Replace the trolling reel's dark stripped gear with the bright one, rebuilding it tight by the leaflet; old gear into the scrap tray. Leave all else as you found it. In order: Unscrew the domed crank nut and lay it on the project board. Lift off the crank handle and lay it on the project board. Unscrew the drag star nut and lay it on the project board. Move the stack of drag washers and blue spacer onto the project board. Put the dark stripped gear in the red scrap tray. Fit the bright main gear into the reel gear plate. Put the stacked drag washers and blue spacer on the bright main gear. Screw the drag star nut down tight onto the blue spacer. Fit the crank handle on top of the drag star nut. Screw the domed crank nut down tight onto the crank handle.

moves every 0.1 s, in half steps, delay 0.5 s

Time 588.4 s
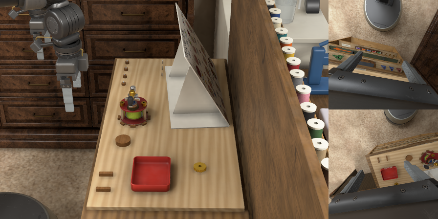C533 R437691553500600500502500600110e381612528 L393716671500600500502500600110e423632722

hold
R500494500 L500494500
R500482500e500482500 L500482500e500482500
R500466500e500466500 L500466500e500466500
R498452501e500454500 L500452500e498454501
R498446501e499452503 L498446501e497448503
R500446500e499452503 L498448501e497450503
R500454500e500456500 L500456500e500456500
R500458500e500456500 L500458500e500458500
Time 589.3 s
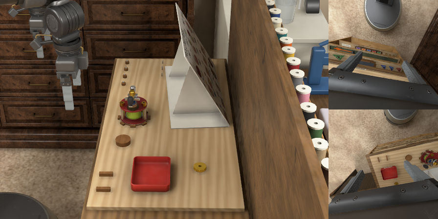C533 R437687553500600500502500600110e381609529 L394712671500600500502500600110e422628722

R500460500e500456500 L500458500e500458500
R500460500e500458500 L500460500e502460499
R498470501e503464497 L500470500e505468496
R498484501e502480495 Le505482496
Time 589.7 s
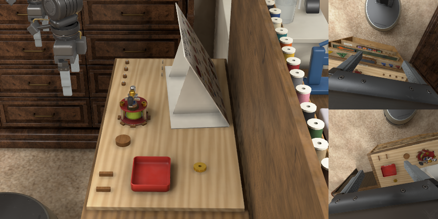C533 R437676553500600500502500600110e380599529 L393702671500600500502500600110e422618723

hold
L500500500
hold
R501498502
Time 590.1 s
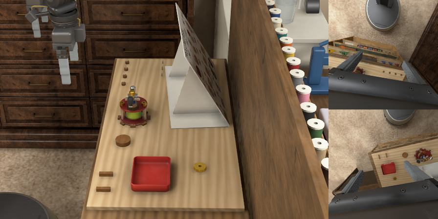C533 R437669553500600500502500600110e381591529 L393694671500600500502500600110e422610723

hold
B504500505
B515500518
L503500503 B529501536
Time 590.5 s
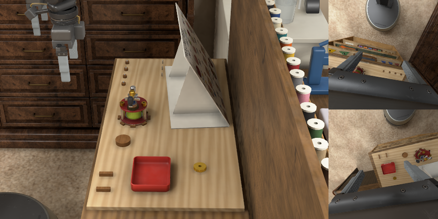C533 R437668553500600500502500600110e381590528 L394694671500600500502500600110e423609722

R515504504 B540502551
R519506509 B545502558
R511502510 B545502556
B538502548
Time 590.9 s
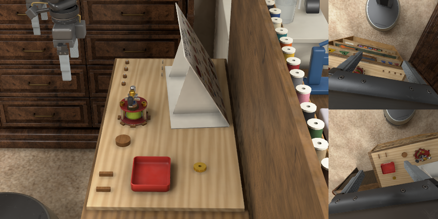C533 R440668556501600500500500600110e386590530 L394693672501600500500500600110e424609724

B526501533
R484494494 B511500513
R484494487 L487496490
L489496490
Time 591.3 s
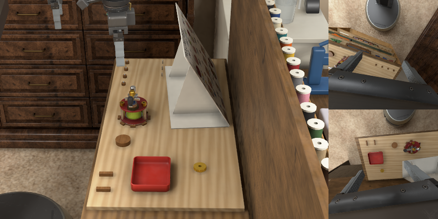C533 R476669580499600500484500599110e424590544 L411694687499600500484500599110e429609742

hold
hold
hold
hold
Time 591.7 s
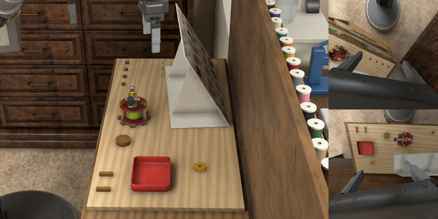C533 R486668590500600500478500598110e438590551 L415694693500600500478500597110e430609749

hold
hold
hold
hold
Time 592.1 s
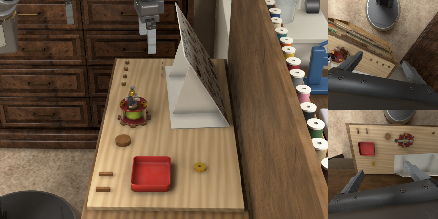C533 R486668589500600500478500598110e437590551 L415694692500600500478500598110e431609749

hold
R501498502
R500494496
R499490487501500497500
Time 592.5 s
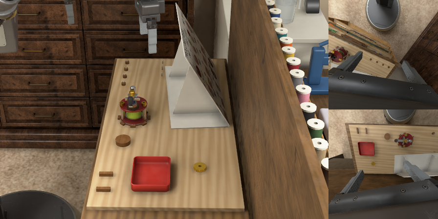C533 R485668588500600500478500598110e437590551 L414694692500600500478500597110e430609749

R501488482502500495500
R501484478502502495500
R501478473504502494500e473492479
R502474469505502491500e467490475
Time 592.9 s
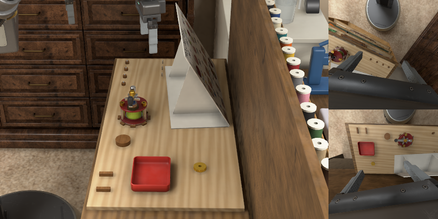C533 R486668588500600500478500598110e437590551 L415694692500600500478500597110e430609749

R501472462504500489500e463492470
R499470457504500489500e462494467
R497468453506500489500e457498462
R496468451508500488500e452500460
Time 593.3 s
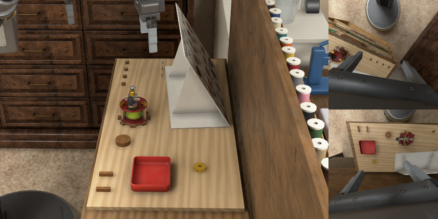C533 R486665584504600502479499598110e433589547 L415694692500600500478500597110e430609749

R496468450510500487500e449504457
R494468446509500485500e446508456
R491468445509500485500e443514453
R489472444511498484500e442520451
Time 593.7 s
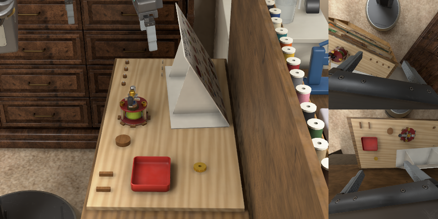C533 R486659576511599506479497598110e425588540 L415694692500600500478500597110e431609749

R488474446512498482500e441528449
R488480446514496481500e441536449
R487484451514494481500e444542452
R487488455514492481500e447548453
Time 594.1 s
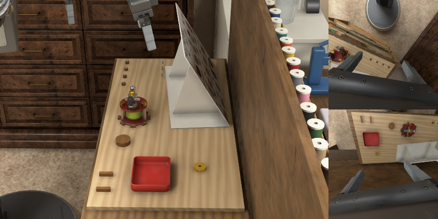C533 R485652565521597513478492597110e414590530 L415694692500600500478500597110e431609749

R490492463514490481500e455554456
R494498470515488478500e460562458
R498502479516486478500e465568460
R502504488516484478500e476574465
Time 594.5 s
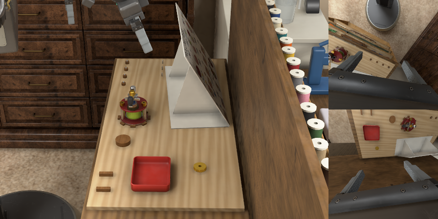C533 R483648554532592523474485595110e402597520 L415694692500600500478500597110e430609749

R506504498514482477500e487576471
R512508508513480475500
R519508518512476473500e507578482
R524510531510474472500e519578488
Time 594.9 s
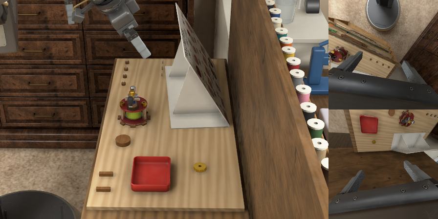C533 R482647547543583536463480591110e394610511 L415694692500600500478500597110e430609749

R530508544507470471500e535574496
R534510559503466471500e551572502
R537514571500462470500e557568510
R540518583495460467500e568558516 Le500500500
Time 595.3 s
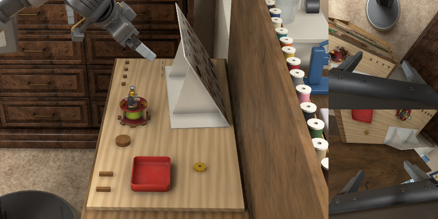C533 R484648548550570551447479582110e393626506 L414694692500600500478500597110e430609749

R541518594490456467500e577548526
R539518605485452465500e584534533
R535522611480450465500e585520540
R530520615475448463500e587504545
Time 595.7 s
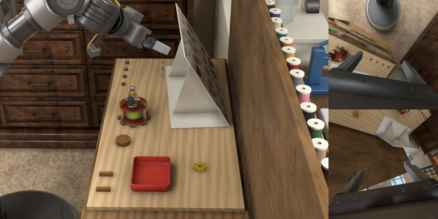C533 R490651559550558565426490566110e402641506 L414694692500600500478500597110e430609749

R525516618473446462500e588490551
R518512617469446459500e582478554
R514506612467446458500e577462556
R510500603465448459500e571452559
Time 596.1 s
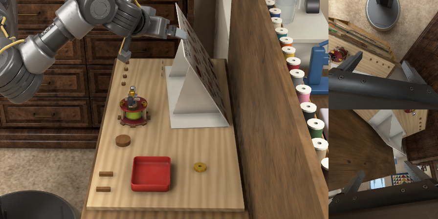C533 R498655580540553575409515538110e419649512 L415694692500600500478500597110e430609749

R505496592464448457500e562440563
R503494582462450458500e552434560
R502494569460452458500e543430560
R503490558460454458500e534424559
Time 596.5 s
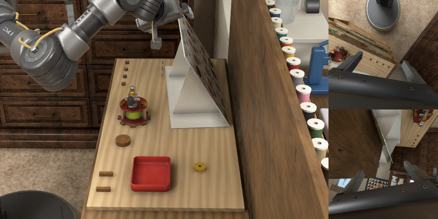C533 R502658604526560575411545495110e436644524 L415694692500600500478500597110e430609749

R503486547459456461500e525422557
R504484535460460463500e515418555
R506482524459464465500e505418552
R508478514460466467500e497418549
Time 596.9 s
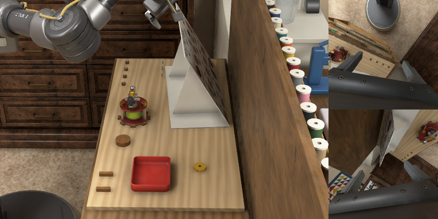C533 R503657621521572566437562453110e447631536 L415694692500600500478500597110e430609749

R509476505461468469500e494424546
R511472500463472470500e488428542
R512472493465476474500e484434539
R510470489466478478500e481438537
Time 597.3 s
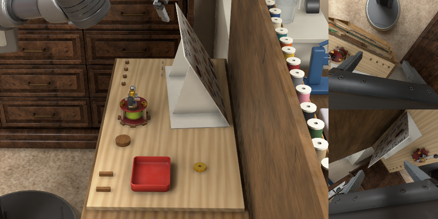C533 R504654628524583551472556422110e450615548 L415694692500600500478500597110e430609749

R509470485467482479500e480444535
R510470483470484480500e479450531
R508470483473488483500e481458526
R508472483477490488500e481462521
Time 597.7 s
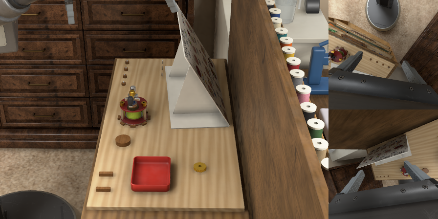C533 R506649629534588534500536407110e448600556 L415694692500600500478500597110e430609749

R506476484480492489500e482468519
R505482487485492491500e484476513
R502486490489494494500
R501488493492496497500
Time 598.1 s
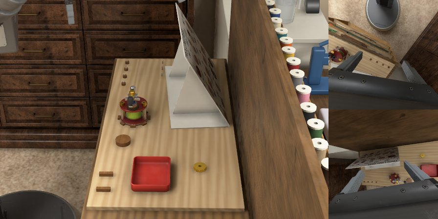C533 R508643625543588519515514402110e444590563 L415694692500600500478500597110e430609749

hold
hold
hold
R487512499500510500460e493488505
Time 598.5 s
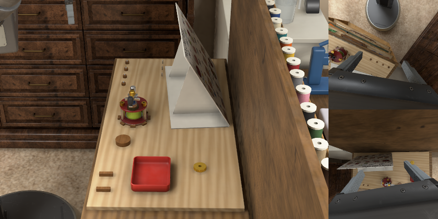C533 R509639623547587512521502402110e441585565 L415694692500600500478500597110e430609749

R469526498499524503460e485478515
R445546500500548509460e484468538
R428564501502570514460e490466559
R424574500503586516460e501474572
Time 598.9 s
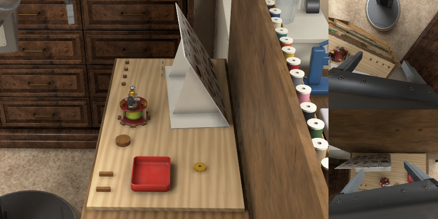C533 R509638622548587511522500402110e440584566 L415694692500600500478500597110e430609749

R428576499505594517460e506482578
R435574500508598518467e516500567
R441572499512598517500e519506553
R445574500514598513500e527522527
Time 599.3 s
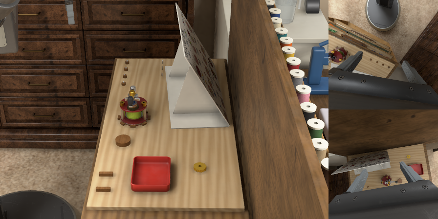C533 R500647622544590497491501400074e438578572 L414694692500600500478500597110e430609749

R451574502517598510500e537536504
R454576505519598509500e546552480
R459578505520598506500e545558463
R465582504520598502500e543564453
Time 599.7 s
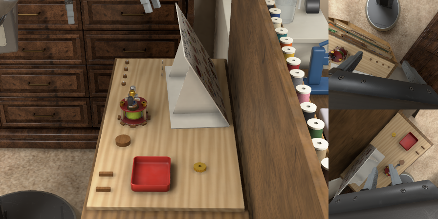C533 R486662622524595478431501428027e440577586 L415694692500600500478500597110e430609749

R470586506519598498500e538570447
R475594507519596494500e541586443
R479598507518592492500
R485594506514578492500
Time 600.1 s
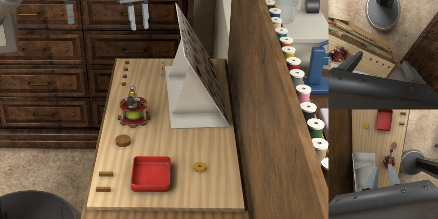C533 R477678622503598481401501488027e448586584 L415694692500600500478500597110e430609749

R493582505510560493500
R497560503507534495500
R498540501504516498500
R498520501
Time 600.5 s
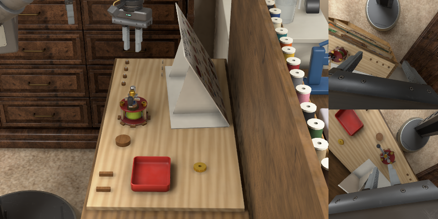C533 R471696624498600494415501552027e456603573 L415694692500600500478500597110e430609749

hold
hold
hold
R499514498
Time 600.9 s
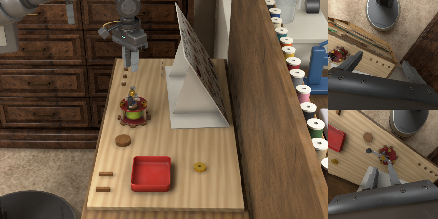C533 R470710624500600500433500575027e460613570 L415694692500600500478500597110e430609749

R501532497500502500500
R501554497500506500500e513530510
R501566497500508500500
R499566498
R500556500
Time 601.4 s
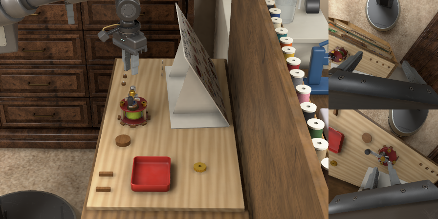C533 R470712624500600500434500575027e461615570 L415694692500600500478500597110e430609749

R500540500
R500526500
R500514500
hold
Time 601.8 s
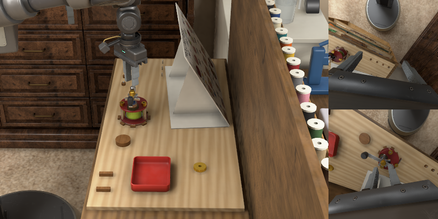C533 R471724624500600500437500577027e464622572 L415694692500600500478500597110e430609749

hold
hold
R500498500500500500481
hold
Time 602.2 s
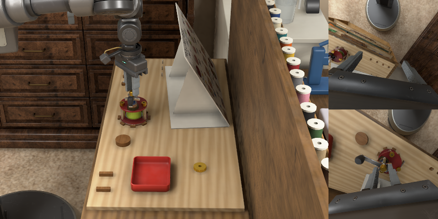C533 R471730624500600500437500577027e465627573 L415694692500600500478500597110e430609749

hold
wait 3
R499500498500484500500
R499500498500452500500
R500500500500420500500
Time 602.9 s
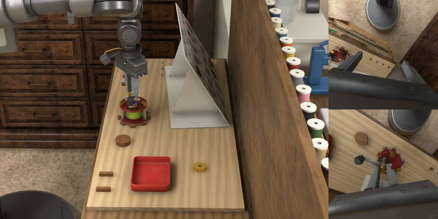C533 R471730624500600500437500577018e465627573 L415694692500600500478500597110e430609749

R500500500500398500500e500504500
R500500500500386500500
R500500500500382500500
R500500500500382500500
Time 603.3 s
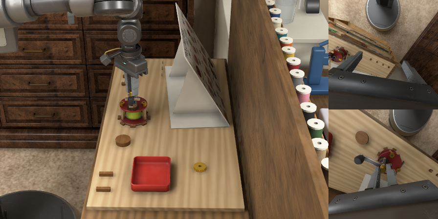C533 R471730624500600500426500568018e465627573 L415694692500600500478500597110e430609749

R500500500500380500500
R500500500500382500500e500502496
R500500500500380500500
R500500500500382500500
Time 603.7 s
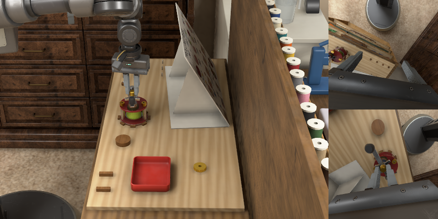C533 R470730624500600500400500499018e465627573 L414694692500600500478500597110e430609749

R500500500500382500500
R500500500500382500500
R500498500500382500500e500506496
R500498500500380500500
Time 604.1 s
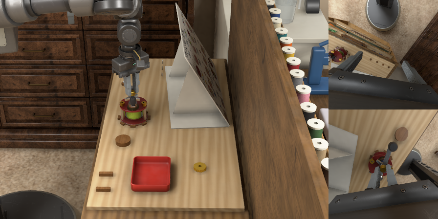C533 R470730624500600500434500425018e465627573 L415694692500600500478500597110e430609749

R500498500500380500500
R500498500500380500500
R500498500500382500500e500502500
R501498502500382500500
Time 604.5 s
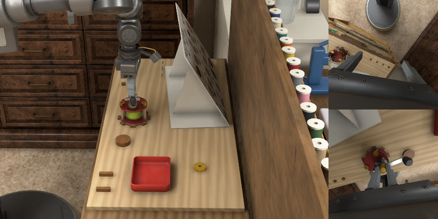C533 R470730624500600500510500401018e465627573 L415694692500600500478500597110e430609749

R500498500500382500500
R500498500500382500500
R501498502500384500500
R501498502500382500500e500504500
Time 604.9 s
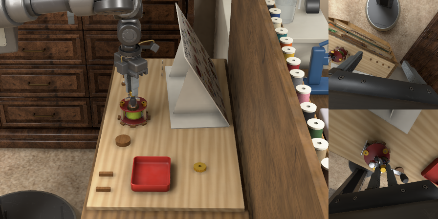C533 R470730624500600500581500442018e465627573 L415694692500600500478500597110e430609749

R498498501500382500500
R498498501500406500500
R498498501500450500500
hold
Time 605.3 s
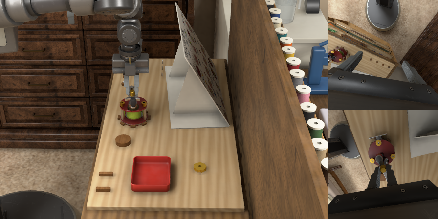C533 R471730623500600500598500520018e465626574 L415694692500600500478500597110e431609749

hold
hold
R498500501501500502510
R498498501500500500504
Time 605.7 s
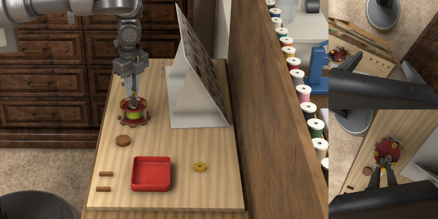C533 R471730624500600500567500574018e465626573 L415694692500600500478500597110e430609749

hold
hold
R500498500500518500500
R500496500500550500500
R500494500500584500500
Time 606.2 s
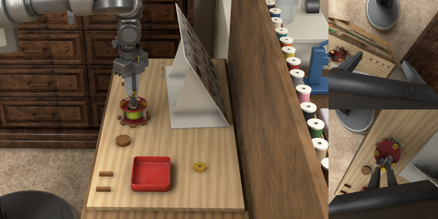C533 R471730623500600500567500575018e465626573 L415694692500600500478500597110e430609749

R500492500500608500500
R500490500500618500500
R500490500500622500500
R500492500502624499500e498504490
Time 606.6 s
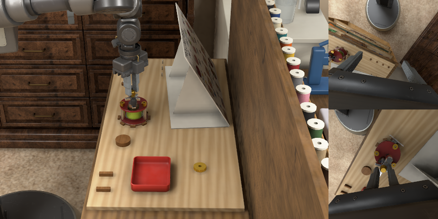C533 R470730624501600500573500569022e465626573 L415694692500600500478500597110e430609749

R499496498500622500500e499504494
R500498500500622500500
R498500501500622500500
R500500500500622500500
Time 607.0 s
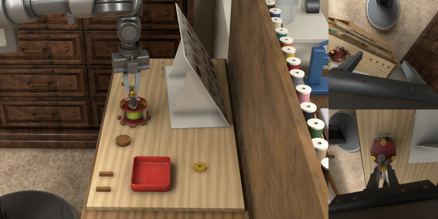C533 R471728624500600500600500501022e465628571 L415694692500600500478500597110e430609749

R500500500500622500500e500508500
R500500500500622500500
R498500501500622500500
R498500501500622500500
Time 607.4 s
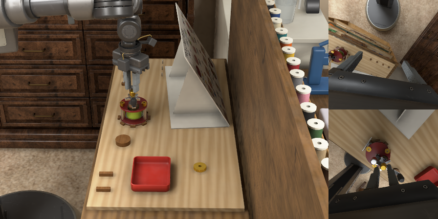C533 R471727624500600500566500425022e465630570 L415694692500600500478500597110e431609749

R500500500500622500500e500506500
R500500500500622500500
R500500500500622500500e500496504
R500502500500624500500e501492506
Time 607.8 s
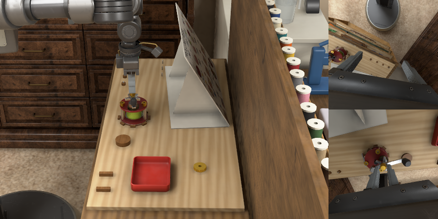C533 R471727624500600500486500401022e465633569 L415694692500600500478500597110e430609749

R500506500500622500500
R500512500500622500500e502510506
R500514500500622500500
R500510500500604500500
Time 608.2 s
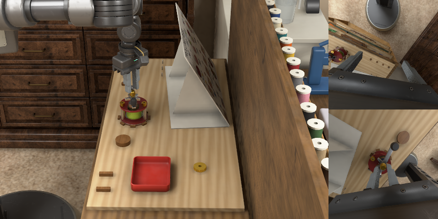C533 R470727624500600500415500447022e465634568 L415694692500600500478500597110e430609749

R498506501500572500500
R498502501500538500488
R500498500500516500500
hold
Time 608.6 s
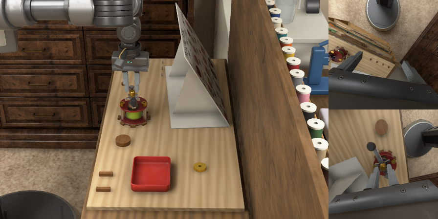C533 R471729624500600500404500529022e465635569 L415694692500600500478500597110e431609749

hold
R500498500500482500500
R500498500500450500500
R500498500500418500500e500488504
